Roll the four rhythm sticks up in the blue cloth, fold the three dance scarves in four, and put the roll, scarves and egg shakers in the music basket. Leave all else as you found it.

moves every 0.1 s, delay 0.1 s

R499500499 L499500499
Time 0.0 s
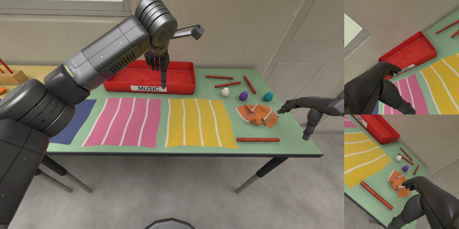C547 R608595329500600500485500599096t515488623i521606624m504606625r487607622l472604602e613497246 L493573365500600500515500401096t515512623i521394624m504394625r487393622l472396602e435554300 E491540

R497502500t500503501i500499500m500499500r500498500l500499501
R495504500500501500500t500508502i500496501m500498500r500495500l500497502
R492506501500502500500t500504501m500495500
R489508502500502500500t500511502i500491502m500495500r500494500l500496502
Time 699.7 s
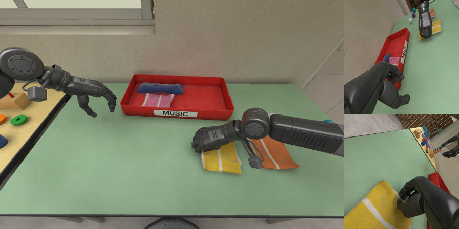C547 R532627319497598521400498495004t516542621i520560624m504561624r487560622l472562610e623564276 L441590336500600500414500450042t514481624i521425625m504425626r488424622l472422609e374561266 E500540

Rt500502500i500496499l501498500
Rm500498500r500498500
Rt500503500i500496499l500498500
Rr500498500
Ri500496499m500498499l500498500
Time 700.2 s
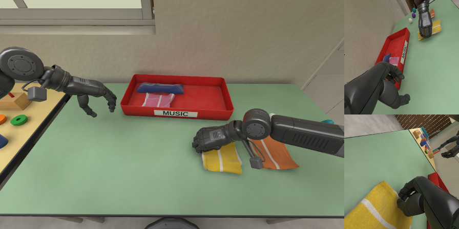C547 R532627319495598521400496495000t516544621i520558624m504559624r487556622l472559610e624564275 L441590336500600500414500450042t514481624i521425625m504425626r488424622l472422609e374561266 E500540

Rt500503499i500495499r500498500
Rt500504499
R502503499t500504498m500498500
Rt500505498i500494498l500499500
Rm500498500r500499500
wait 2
R501501500
hold
R501500499t500502500i500496499r500501500l500501500
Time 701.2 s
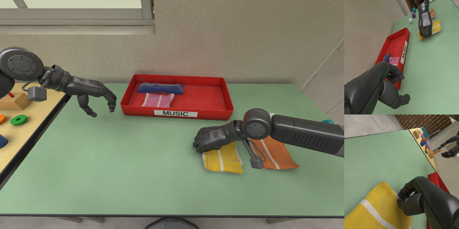C547 R532627318496598521400497495000t516544621i520558624m504557624r487554622l472556610e624564275 L441590336500600500414500450042t514481624i521425625m504425626r488424622l472422609e373561266 E500540

R501499499t499494502i501500501m500503501r500505500l500505500
Rt499489503i501503501m500504501r500507500l500506500
R501498500499500500500t499488503m500504501l500506500
Rt500489501i500506500m500506500r500507500l500507500
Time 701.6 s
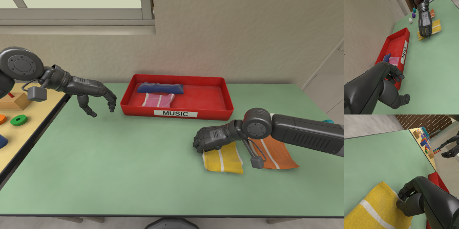C547 R533626318496598520400497495009t515536624i521560625m504560625r487560622l472562610e624564275 L441590336500600500414500450042t514481624i521425625m504425626r488424622l472422609e373561266 E500540

R501498500498500501500t500496500i500502500m500502500r500502500l500502500
R502498499497500501500t500494500i500506500m500506500r500506500l500506500
R503499499497500501500t500498500i500502500m500502500r500502500l500502500
R503499500498501501500t500493500i500507500m500507500r500507500l500507500
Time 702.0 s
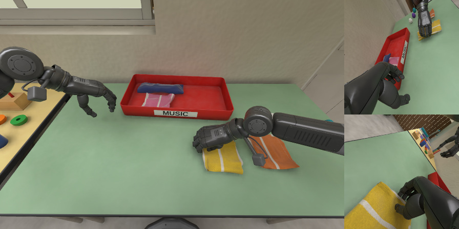C547 R533626318495598518400496495020t515530624i521564625m504565625r487565622l472567610e624564275 L441590336500600500414500450042t514481624i521425625m504425626r488424622l472422609e373561266 E500540

R502500500498501501500t500498500i500502500m500502500r500502500l500502500
R502501500t500495500i500505500m500505500r500505500l500505500
R501503499499500500500
R501504499t500497500
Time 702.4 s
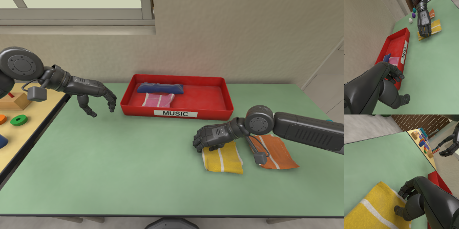C547 R534626318494599515400495496029t515525624i521569625m504569625r487569622l472572610e624564274 L441590336500600500414500450042t514481624i521425625m504425626r488424622l472422609e373561266 E500540

R501505499
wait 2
R500502500
hold
Rt500498500
hold
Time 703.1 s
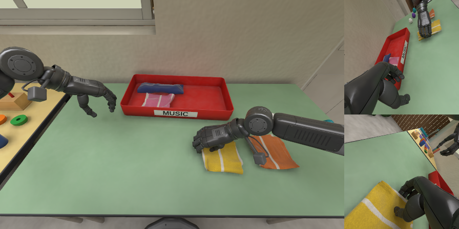C547 R534627318495599515400495496033t515523624i521571625m504571625r487571622l472573610e624565274 L441590336500600500414500450042t514481624i521425625m504425626r488424622l472422609e373561266 E500540

R500503499
hold
hold
R501503500t501498501
hold
R500504500
R500504500
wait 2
R501504500t500502500i500499500r500496500l500496500
R502504500t500506499i500497500m500499500r500494500l500494500
R503504500t500501500i500499500r500497500l500497500
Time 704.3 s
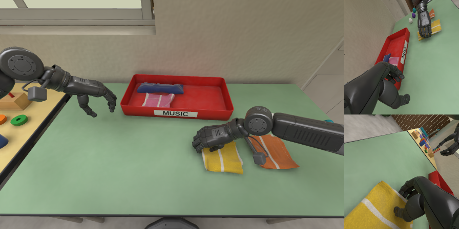C547 R534627318495599515400495496032t515524624i521570625m504571625r487569622l472571610e624565274 L441590336500600500414500450042t514481624i521425625m504425626r488424622l472422609e374561266 E500540

Rt500504500i500498500r500497500l500497500
R502503499t501504500i500498500m500498500r500498500
R502504499
R502504500t501504499i500497499m500498499r500498500l500498499
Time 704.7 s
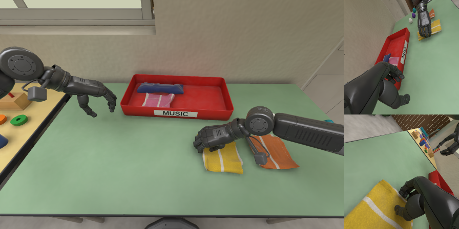C547 R535627318495599515400495496025t515528624i521567625m504569625r487565622l472567610e625565274 L441590336500600500414500450042t514481624i521425625m504425626r488424622l472422609e373561266 E500540

R502504500t501504499m500498499r500498500l500497499
R502504500m500498500r500498500
R502504499
hold
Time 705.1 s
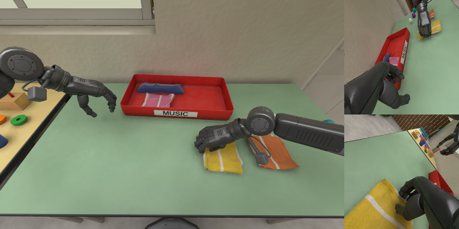C547 R536627319495599515400495496020t515531623i521566625m504567625r487563622l472565609e625565273 L441590336500600500414500450042t514481624i521425625m504425626r488424622l472422609e373561266 E500540

R501503499i500499500
hold
Ri500498500
Rm500499500r500499500
Rt501503500i500497500
R501504500t501507498i500495499m500497499l501499500
R502504500t501508498r500499500
R502503499500500501500t502508498i499495499m500497499l500498500
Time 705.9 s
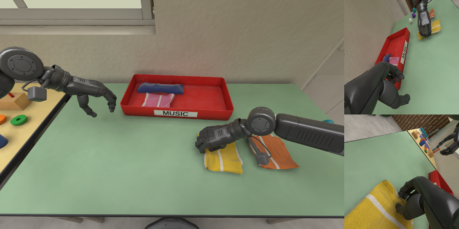C547 R536627319495599515400495496014t515535622i521564625m504565625r487562622l472564609e625565273 L441590336500600500414500450042t514481624i521425625m504425626r488424622l472422609e373561266 E500540

R502503499r500499500
R503503500500499502500i500496499m500498500r500499500
R503503500r500498500
R503503500499500501500t500502500i500496499m500498500l500499500
